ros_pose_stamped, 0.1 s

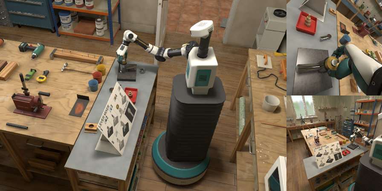R 551 -359 140, -1 0 -100, 56 83 -1, 43, tips 15 18 124, 24 76 126, 6 75 125, -10 42 56, -22 42 51. Base. Camera 439 1469 1607, -3 -70 -72, -100 1 2
pose: {position: {x: 0.5509, y: -0.3590, z: 0.1397}, orientation: {x: -0.295, y: -0.955, z: 0.002, w: 0.006}}
gripper: {position: 0.0428}
thumb: {thumb_x: 0.0149, thumb_y: 0.0175, thumb_z: 0.1244}
index: {index_x: 0.0240, index_y: 0.0758, index_z: 0.1256}
middle: {middle_x: 0.0061, middle_y: 0.0748, middle_z: 0.1253}
ring: {ring_x: -0.0101, ring_y: 0.0419, ring_z: 0.0564}
little: {little_x: -0.0218, little_y: 0.0417, little_z: 0.0512}
base: {forward: 0.0000, left: 0.0000, turn_left: 0.000}

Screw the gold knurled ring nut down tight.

pose: {position: {x: 0.5502, y: -0.3591, z: 0.1409}, orientation: {x: -0.510, y: -0.860, z: 0.001, w: 0.002}}
gripper: {position: 0.0276}
thumb: {thumb_x: 0.0158, thumb_y: 0.0323, thumb_z: 0.1224}
index: {index_x: 0.0229, index_y: 0.0668, index_z: 0.1244}
middle: {middle_x: 0.0060, middle_y: 0.0679, middle_z: 0.1234}
ring: {ring_x: -0.0101, ring_y: 0.0432, ring_z: 0.0557}
little: {little_x: -0.0212, little_y: 0.0411, little_z: 0.0514}
